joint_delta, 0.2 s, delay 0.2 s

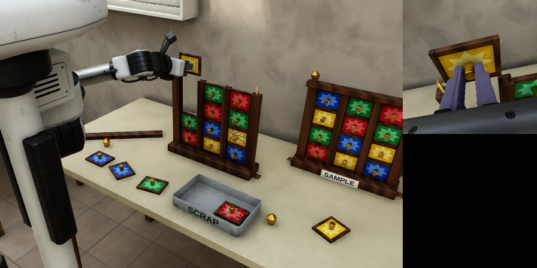R joints -77 80 79 133 -27 -62 117, 798 72 342, 96 0 -27, 0 -100 -1, 14. Torso joints 650. Base. Camera -96 -553 697, 74 46 -49, 54 -84 2

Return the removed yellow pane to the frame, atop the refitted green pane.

R498493509501510502499486
